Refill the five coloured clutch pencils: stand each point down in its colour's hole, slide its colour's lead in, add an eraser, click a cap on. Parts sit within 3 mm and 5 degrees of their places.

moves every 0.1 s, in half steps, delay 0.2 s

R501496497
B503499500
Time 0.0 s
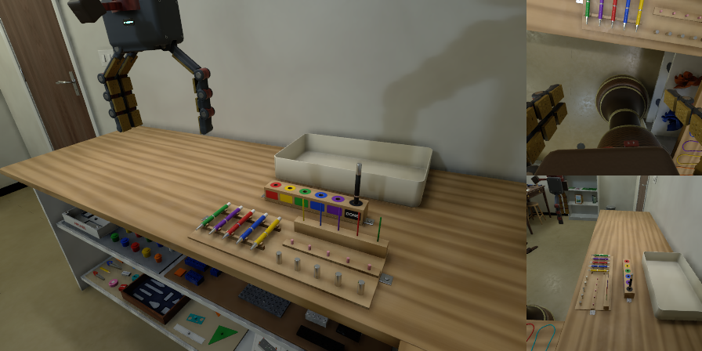C526 R461535359500600499593500464132e440402277

B510498500
B520496500
B528495500
B532494500
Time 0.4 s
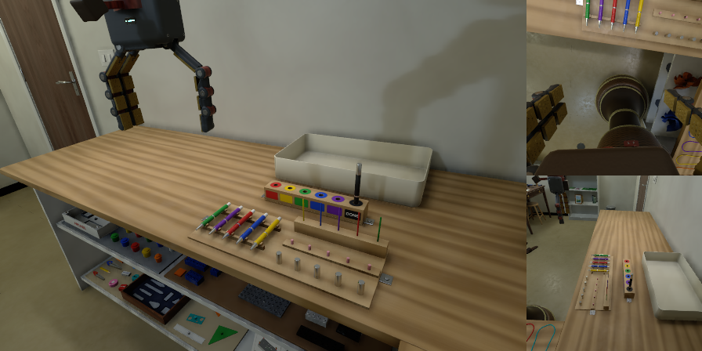C526 R462534360500600499593500464132e441402279

B531494500
B527495500
B520496501
B510498500
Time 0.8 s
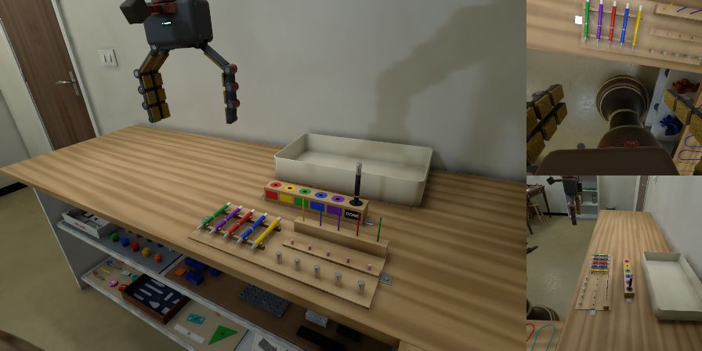C526 R470535373500600499593500464132e448403290

hold
hold
R502498499
hold
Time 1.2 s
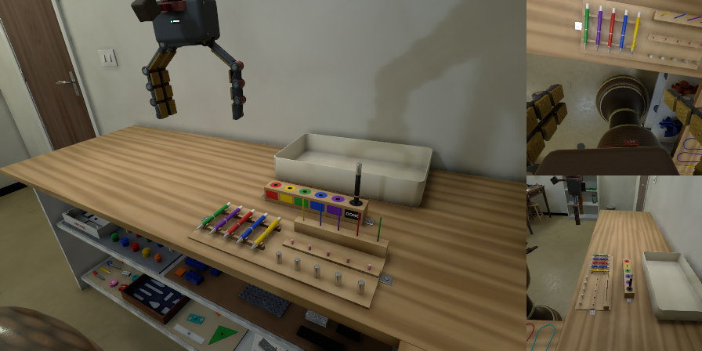C526 R471534375500600499593500464132e451402293

hold
hold
hold
hold
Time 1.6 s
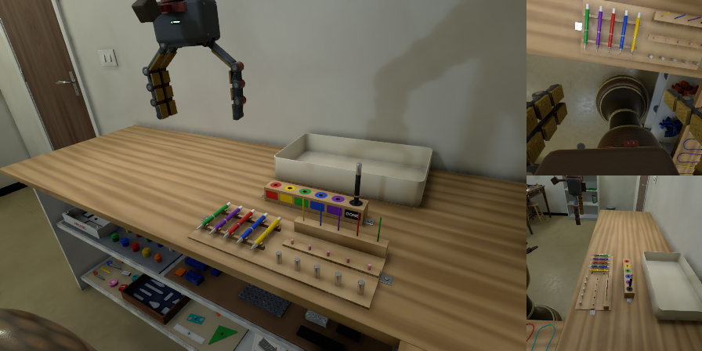C526 R472535376500600499593500464132e451402294

hold
hold
R504506509497502502460
R509518523495504503460
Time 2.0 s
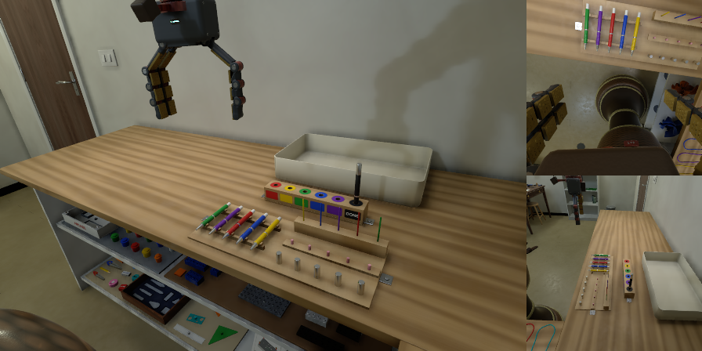C526 R471535375500600499593500464132e451402294

R515534546489506505460
R519546562486510507500
R522558577482512510500
R523562582482512510460
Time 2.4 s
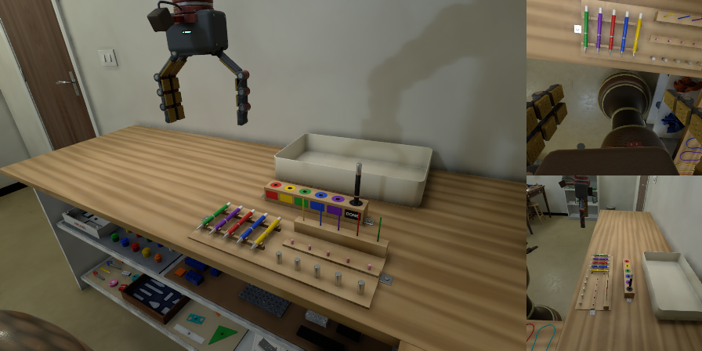C526 R473539381497600495592500461132e453406303

R523562582482512510460
R522558577482512510460
R520550567484510509460
R516540555489508505460
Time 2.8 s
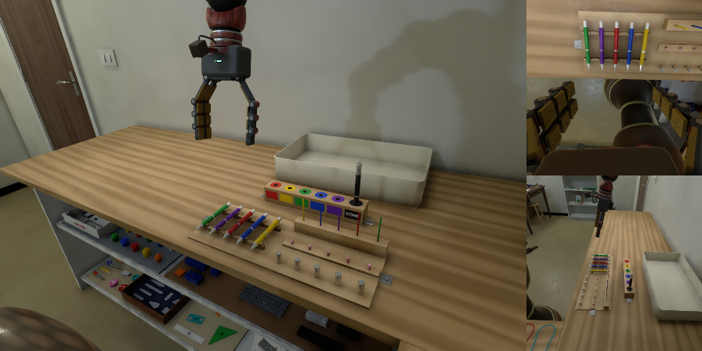C526 R478554401488597479588500452103e461424327

R511526536493506505460
R506516523497506502460
R504506509499504503460
R503500501501500502462
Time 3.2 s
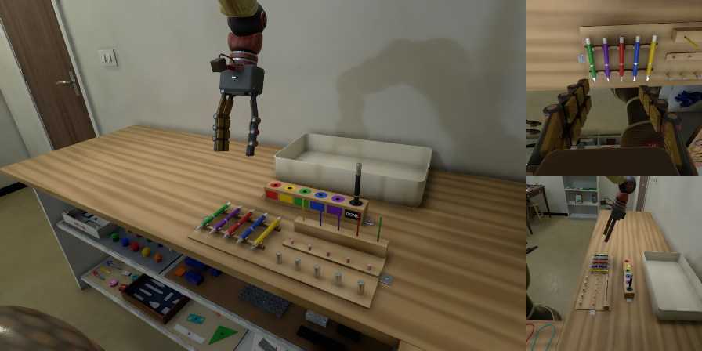C526 R481562412482594471585500447067e467442342

hold
hold
hold
hold
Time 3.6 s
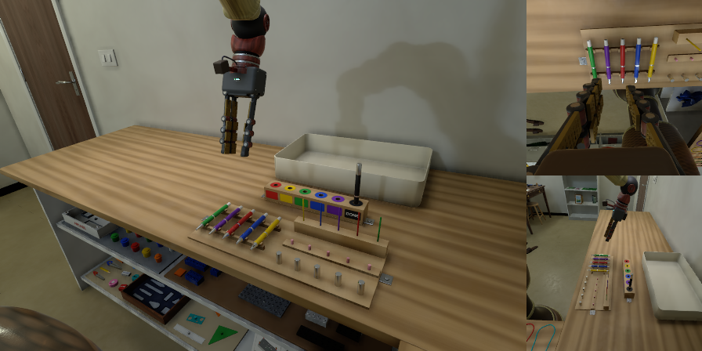C526 R481563413481594471585500447030e468445344

R501494497
R501492494
hold
hold
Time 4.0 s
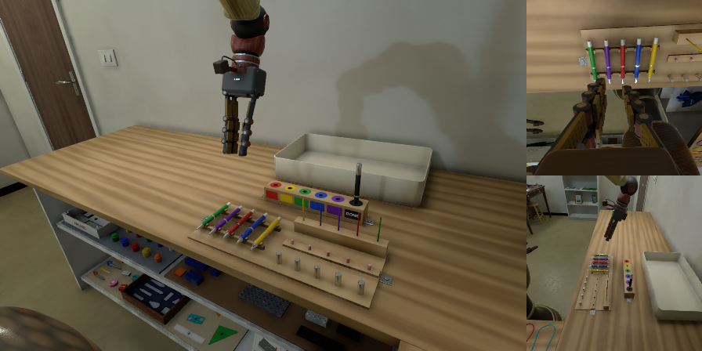C526 R481563413481594471585500447024e468445344

hold
R497512495
R490532490
R481560484
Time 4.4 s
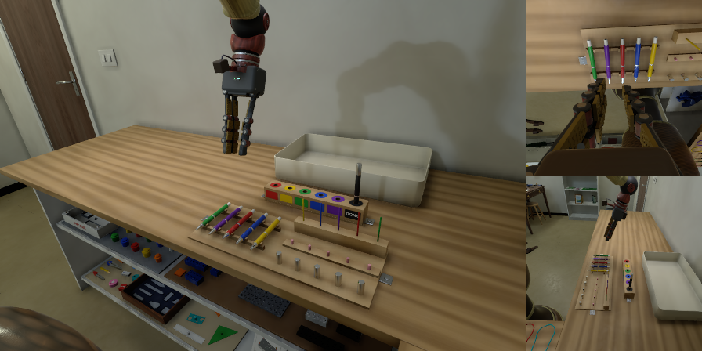C526 R481562413482594471585500447024e468444344

R476580480
R470596474
R468600476500500500500
R474596479
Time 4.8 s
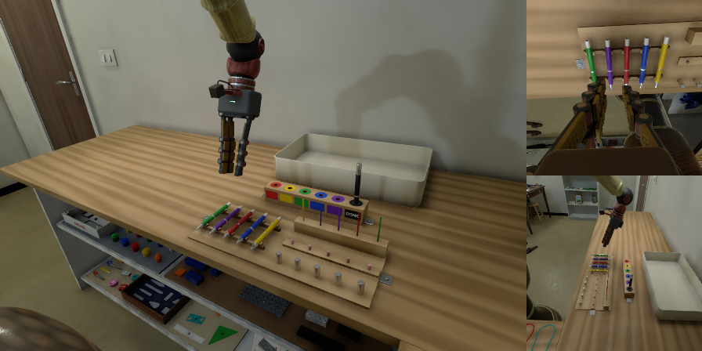C526 R477577410481594471585500447024e467449346

R484584484
R494566492
R499548496
R501536497
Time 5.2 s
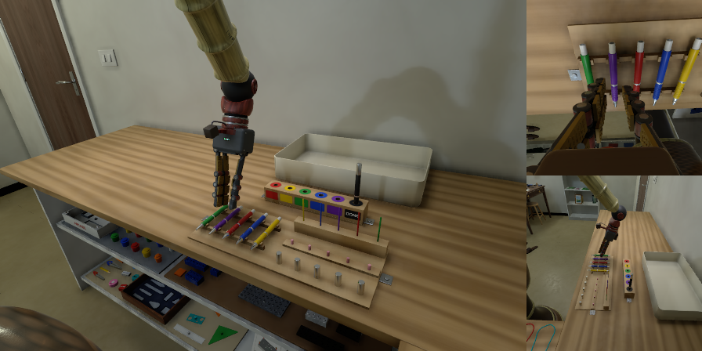C526 R472597406482594470585500447024e466459350

R501526497
R501514497
hold
hold
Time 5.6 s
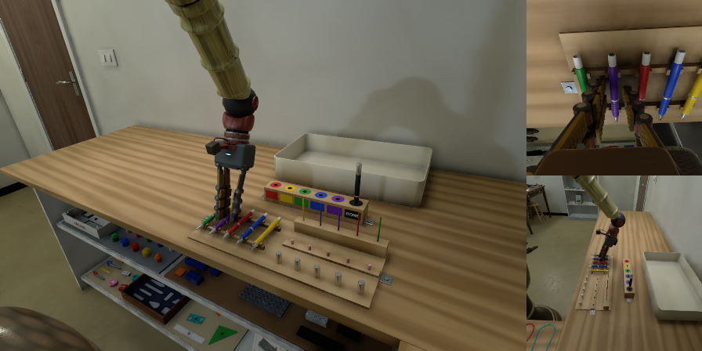C526 R472605406481594470585500447024e466465353

hold
R501496497500500500476
hold
hold
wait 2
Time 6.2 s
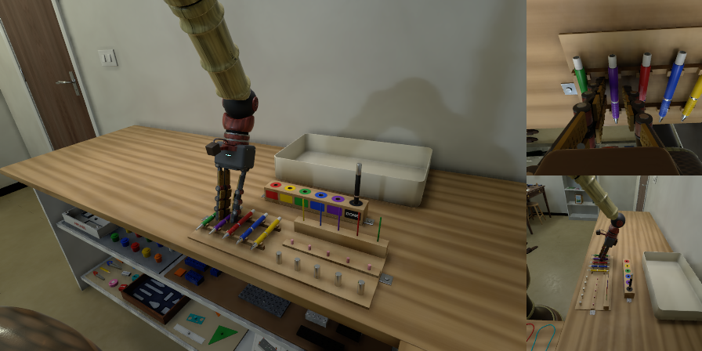C526 R472605406482594470585500447024e466466353

hold
hold
hold
R501486497501502497500
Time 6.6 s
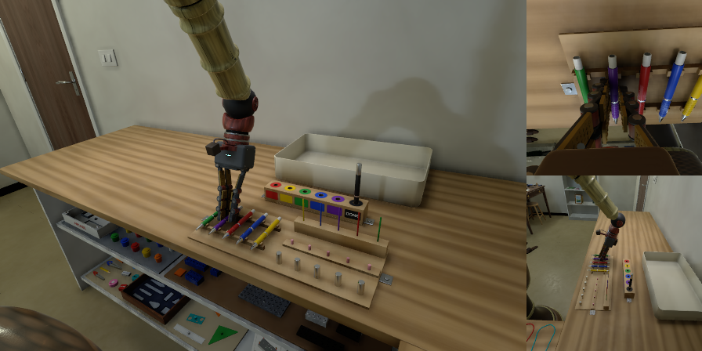C526 R472605406482594470585500447012e466465353

R502468499503504493500
R509448499510508486500
R522432500515514475500
R539434500518518466500
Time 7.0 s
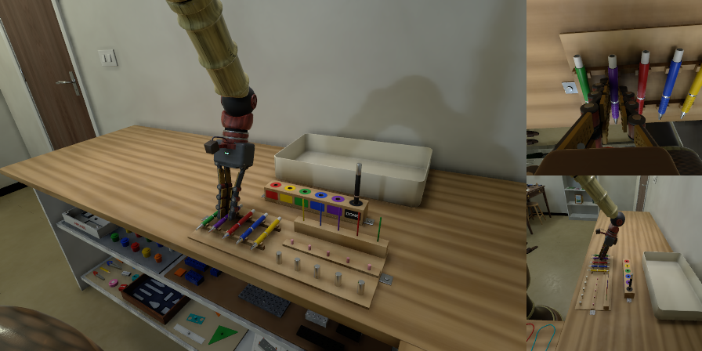C526 R472602406483594471584498445011e465463352

R557452502520522459500
R568470504522524455500
R572474506522526455500
R572472506522526455500
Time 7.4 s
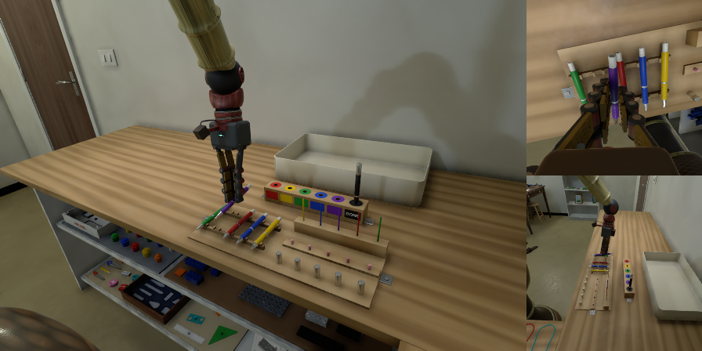C526 R479591406503599485575488435011e461447344

R571470504524524454500
R569470501524524454500
R568470504524526454500
R571472504524526454500
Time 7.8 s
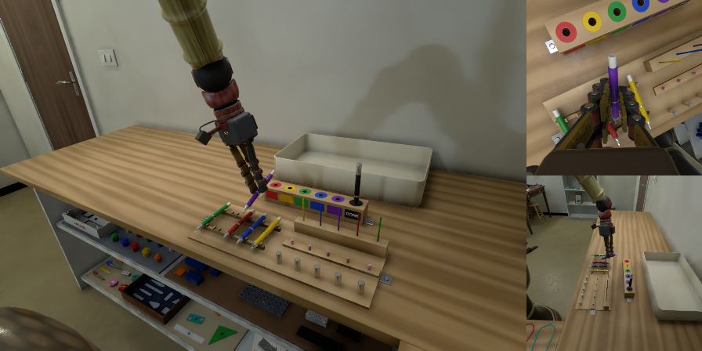C526 R495586408532595498556479420011e458442339

R571472504523526452500
R573470503523526452500
R572470501524524454500
R573474500524524454500
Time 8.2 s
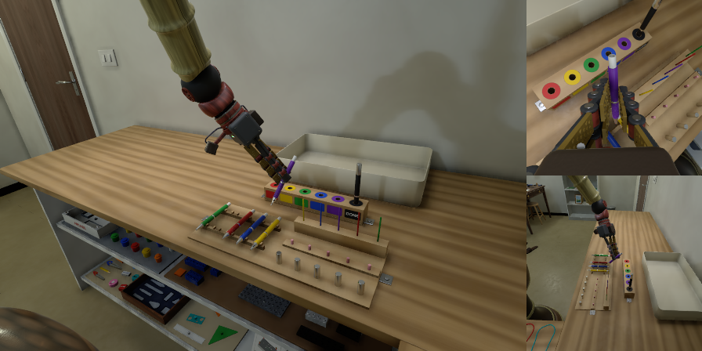C526 R509580409561579504533479408011e455445338

R576478501523526452500
R579492501522524455500
R579510501520520462500
R569520501514514471500
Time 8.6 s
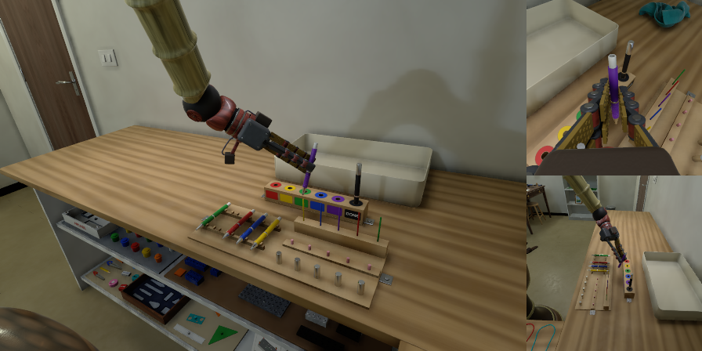C526 R524575410583555502510489401011e455455341

R550520499510510479500
R531512496
R514504495
R504498495502500499500
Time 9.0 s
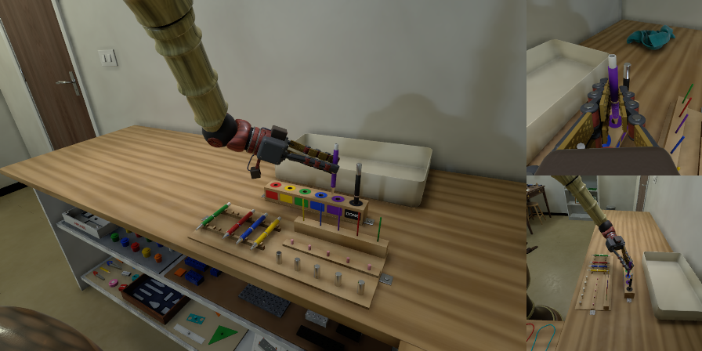C526 R537579411593537497497498400011e460471347

R501498497
hold
R502502499
R503508498502500499500
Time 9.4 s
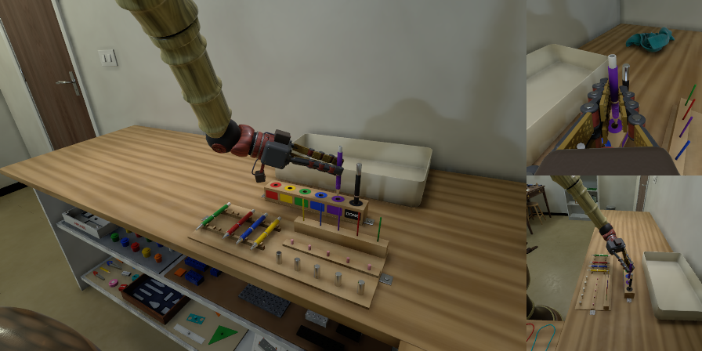C526 R539579411594535497497500400011e460473347

R503516498
R503524498
R501530497
R501532497
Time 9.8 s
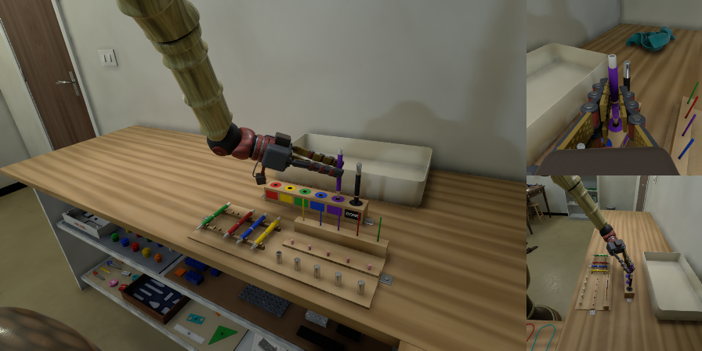C526 R539582411594534497496500400011e461476348

R501530497
R501524497
R501518497
R501512497
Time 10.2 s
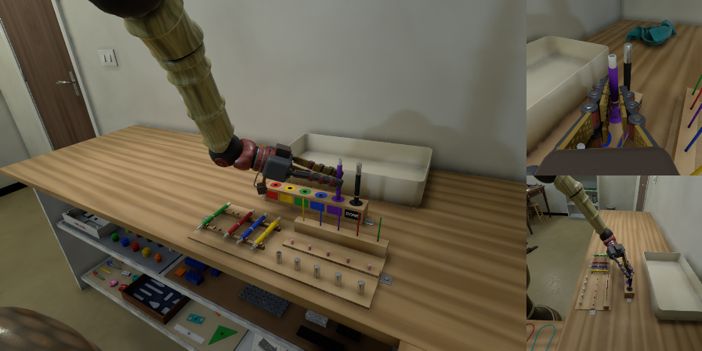C526 R539589411594534497496500400011e461482350

R501506497
hold
hold
R501498497501500502513
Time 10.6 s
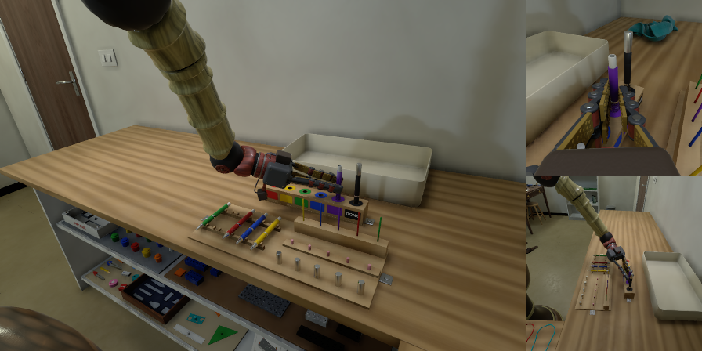C526 R539592411594534497496500400011e461485350

hold
hold
hold
hold
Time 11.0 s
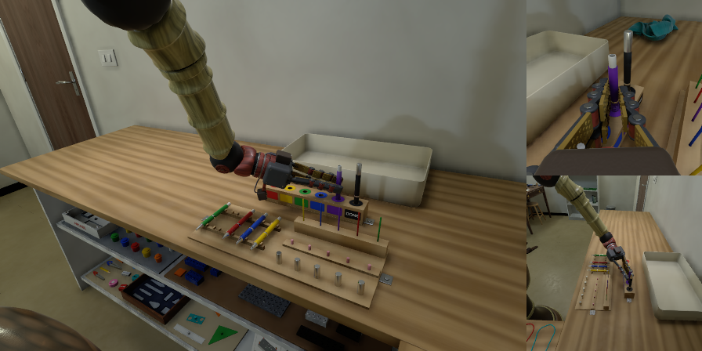C526 R539592411594534497496500400014e461485350

hold
R493492497
R477484499
R457476498498500501500
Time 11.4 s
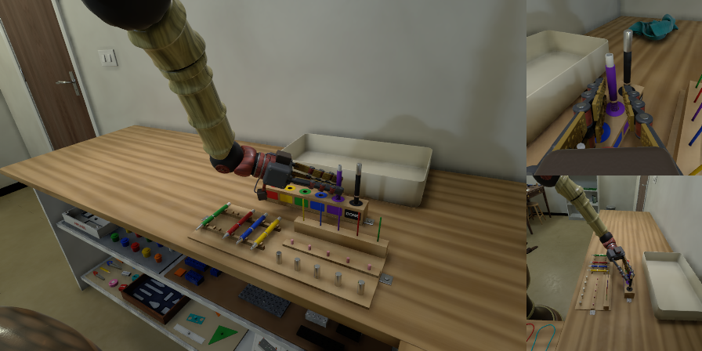C526 R539592411594534497496501400024e461484350

R444470497498498504500
R445476494494494512500
R458484492487488524500
R469494487482482534500
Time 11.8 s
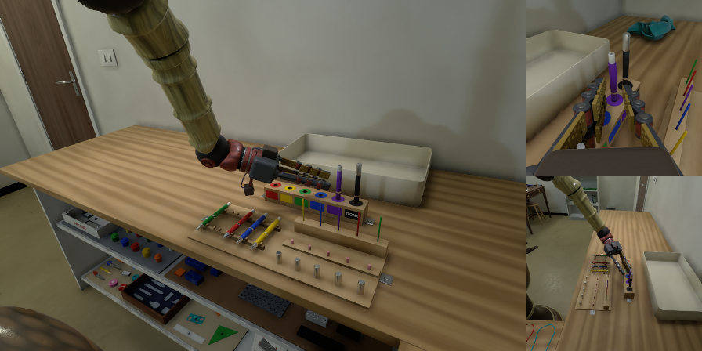C526 R530588411593536498498499400024e456480350

R473496485480478541500
R471500483476476543500
R470498484478476545500
R468498486476476546500
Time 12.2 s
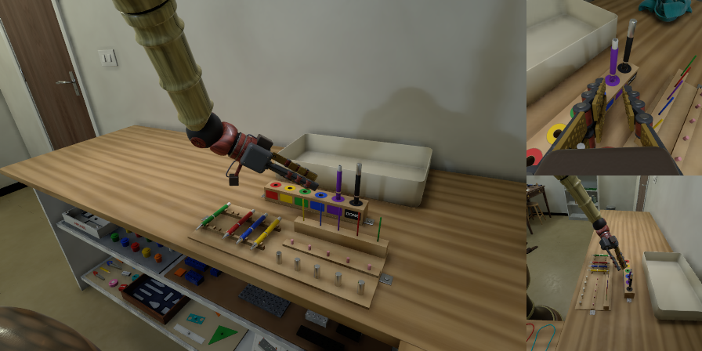C526 R522587409581558504513487402024e455465344

R468498486476476546500
R470498484476474546500
R469498483476474546500
R469498483478476545500
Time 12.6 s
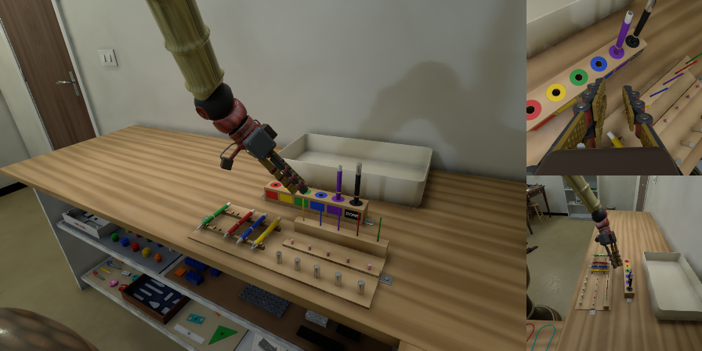C526 R515588406558581504536479409024e459450339

R469498483478476545500
R470496484476476546500
R469498483476474546500
R469498483476474546500
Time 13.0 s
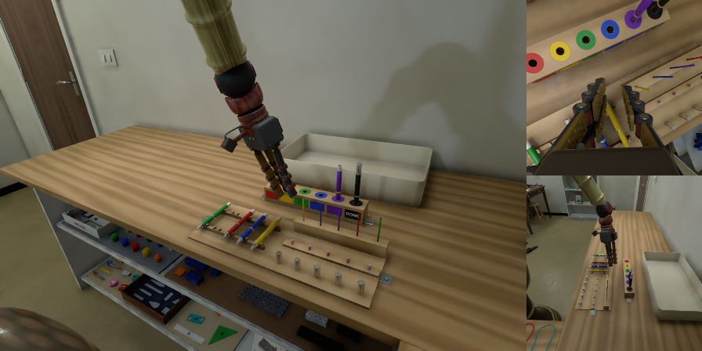C526 R508588403530595497558479421024e466442338

R467498481476474546500
R467500484478476545500
R466506482481480540500
R463520482484484533500
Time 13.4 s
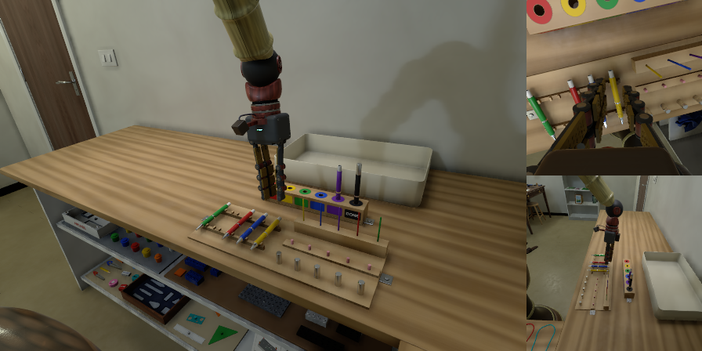C526 R501587400500598483577489437025e473445340

R457536481487488524500
R457544481493492515500
R468536486497496507500
R482522491
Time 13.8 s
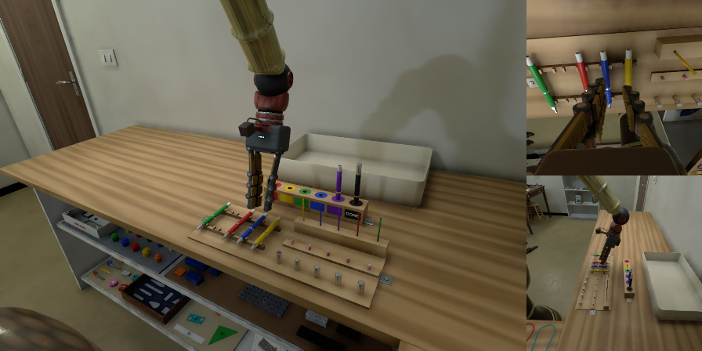C526 R492593397483594471584499446024e477453345

hold
hold
R502496499
hold
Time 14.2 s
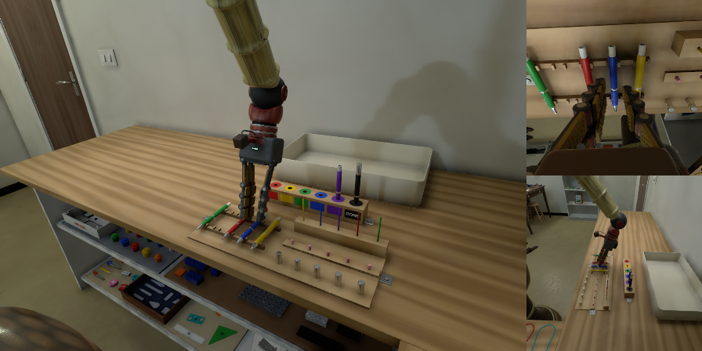C526 R489598396481594470585500447024e476457347

R501504497
R501518497
R501528497500502500500
R501530497
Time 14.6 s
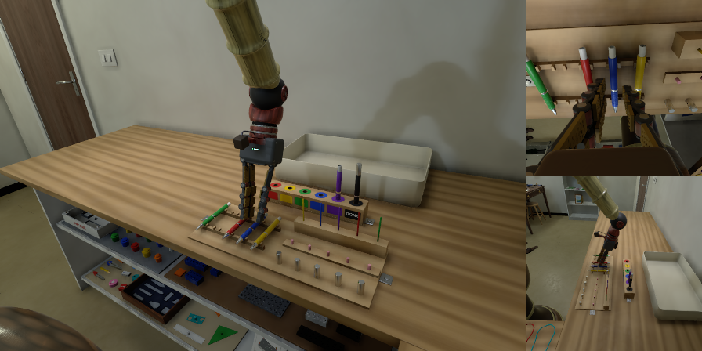C526 R489599396481594471585500447025e476457347

R502520496
R501508497
hold
R501496497
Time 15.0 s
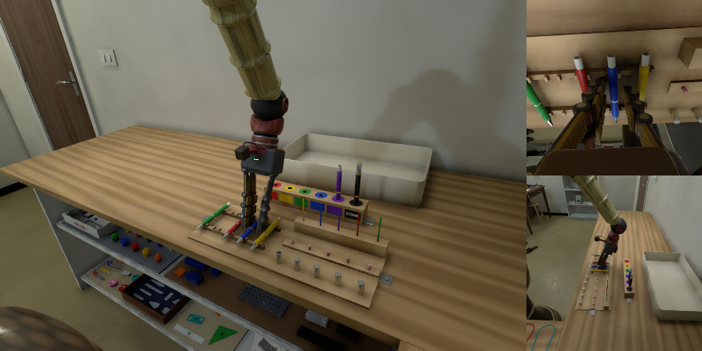C526 R489605396481594470584500446024e477462348

hold
R502496499500500500476
hold
R501498497
hold
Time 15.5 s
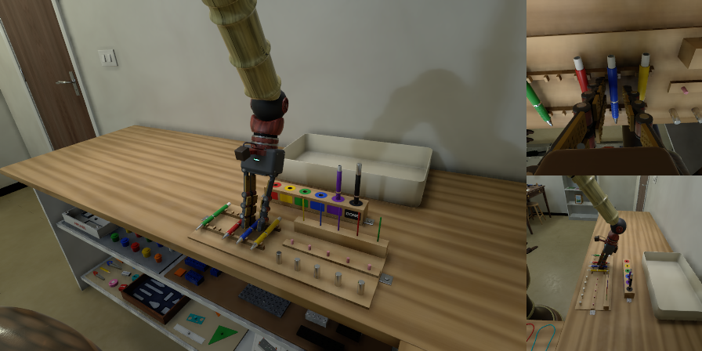C526 R489605396481594471584500446025e477462348

hold
hold
hold
hold
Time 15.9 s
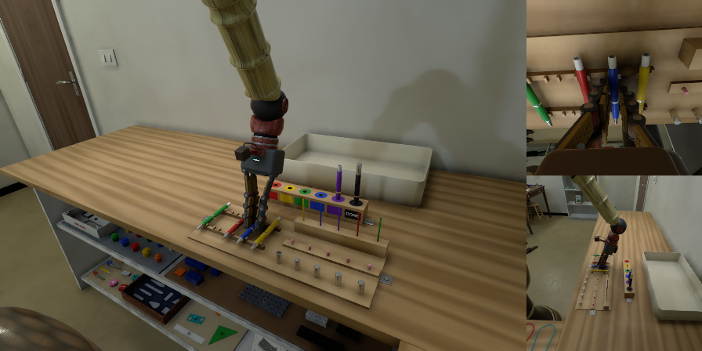C526 R489605396481594470584500446012e477462348

R501486497502500499500
R502468499505504494500
R506448501509508484500
R512432504513514474500
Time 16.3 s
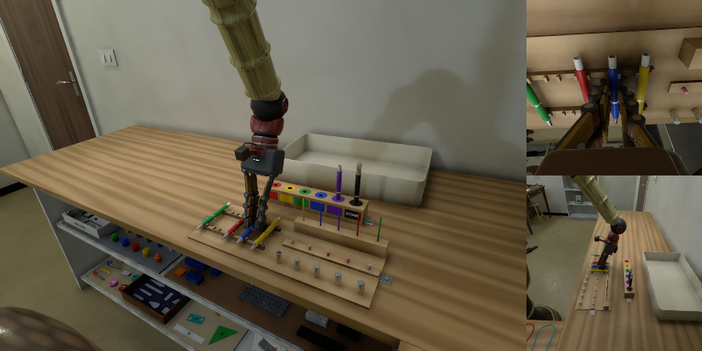C526 R489604396481594471584500446011e476461348

R524436510518520466500
R536450517521522461500
R540468519522524458500
R542472522522524455500
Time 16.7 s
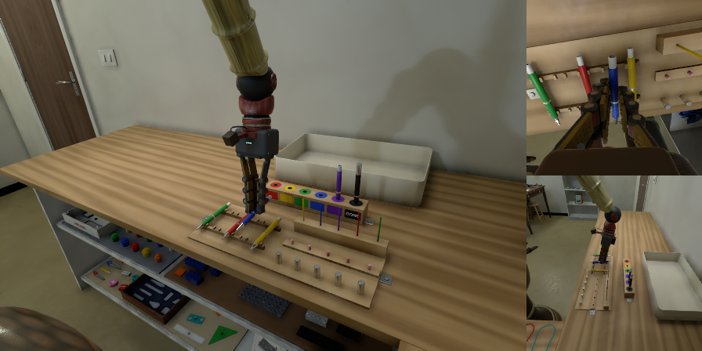C526 R492592397496598481578491438011e471447342

R542472522522526455500
R541472520522526455500
R541472520522524455500
R543470519524524454500
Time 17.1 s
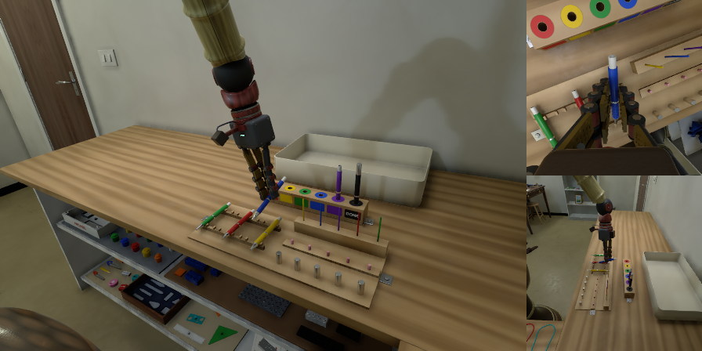C526 R500587402525597495561481423011e465440338

R544470521524524454500e473526514
R544470521524524454500e475534524
R544470521524526454500
R543472519524526454500
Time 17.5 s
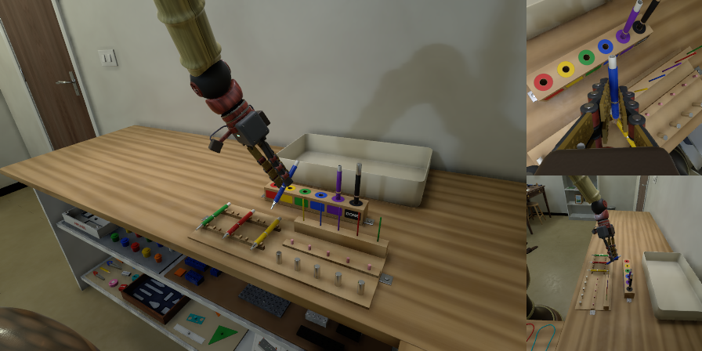C526 R509581406554584503539479411011e458441337

R543472519524524454500
R545476520524524454500
R547490519522524458500
R545508520520520462500
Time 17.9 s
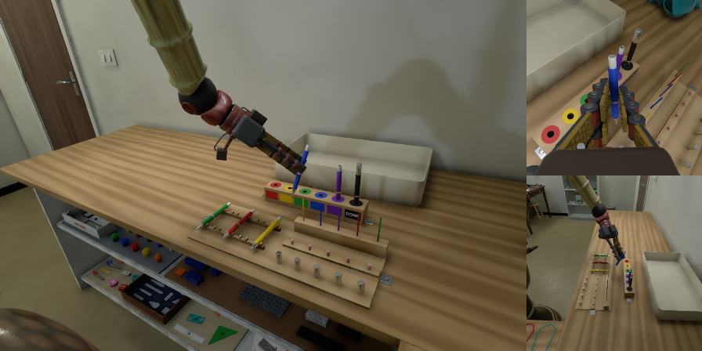C526 R518575411578563504516486402011e454450342

R541518518516516470500
R532522512510510479500
R522514504505506487500
R510506498
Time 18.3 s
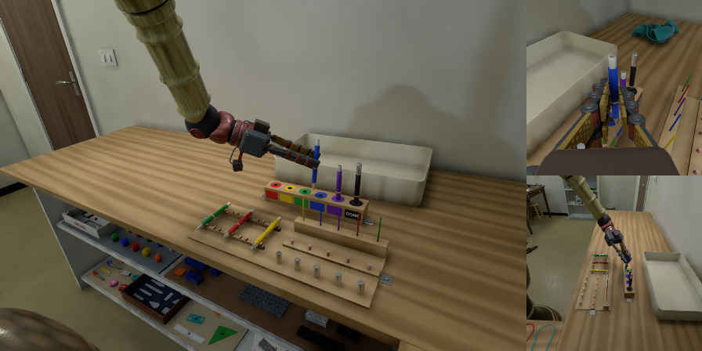C526 R527577416592540498499498400011e454467350

hold
hold
R502506499
R506516501
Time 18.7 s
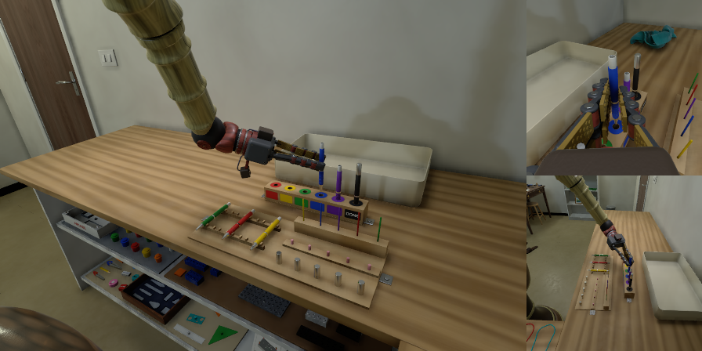C526 R529579417594535497497500400011e455473352

R506524501
R502528499
R499532496
R501532497
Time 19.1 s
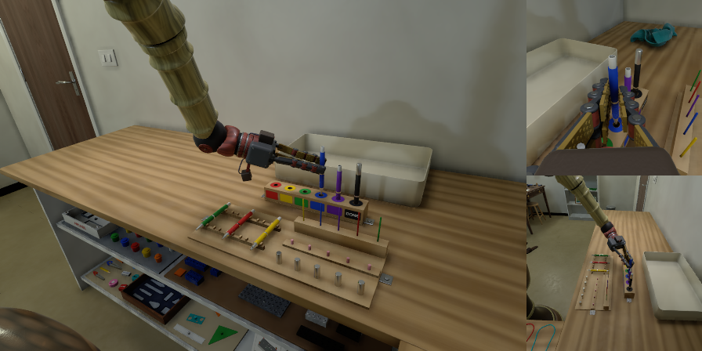C526 R530582418594535497496500400011e455476353

R501528497
R501522497
R501514497
R501508497
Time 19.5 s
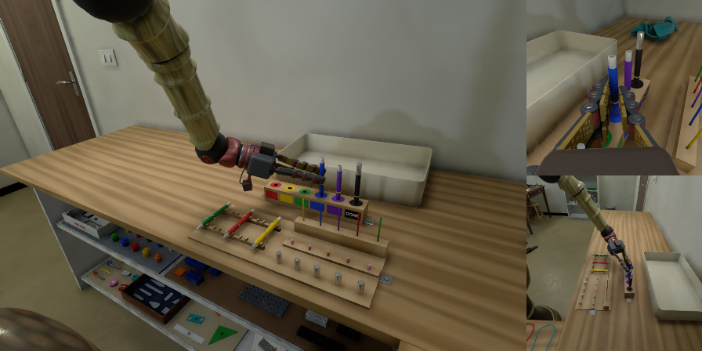C526 R530589417594534497497500400011e455482354

R501502497
hold
hold
R501498497500500500513
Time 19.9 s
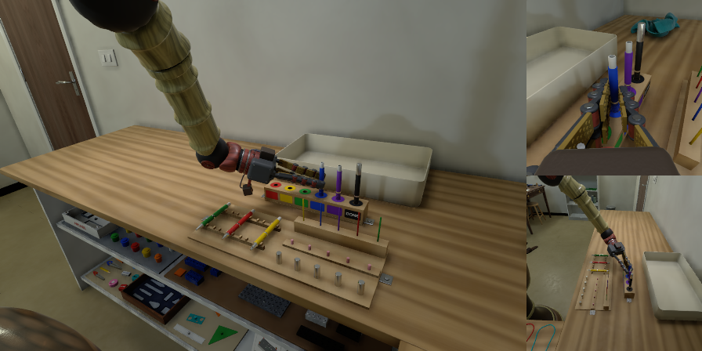C526 R530592418594535497497500400011e455485355

hold
hold
hold
hold
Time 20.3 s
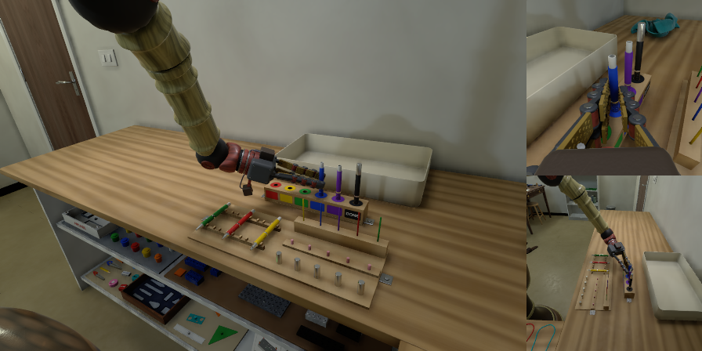C526 R530592418594534497497500400015e455485355

hold
R493492497
R477484499
R457476498499498503500
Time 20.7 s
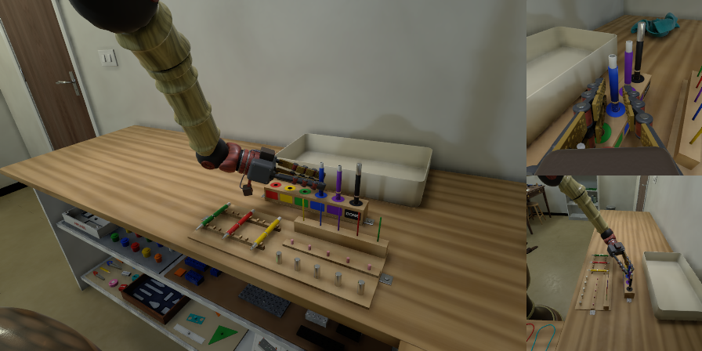C526 R530592417594534497497500400025e455485355

R441470499499496506500
R440472498495492513500
R449484497487488524500
R458494495482482534500
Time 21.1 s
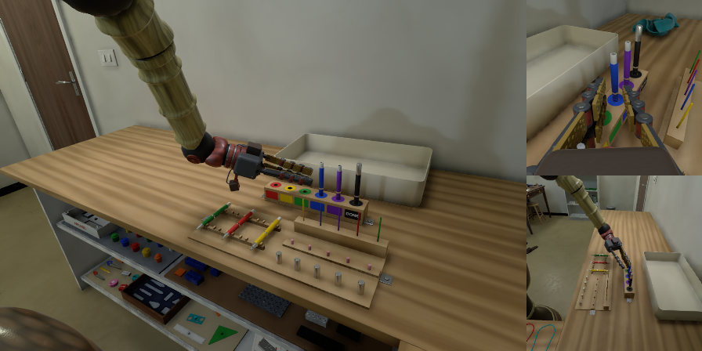C526 R519588418593537499499499400024e451480354

R459498494480478541500
R457498494476476543500
R454498493475476544500
R454498493476476546500
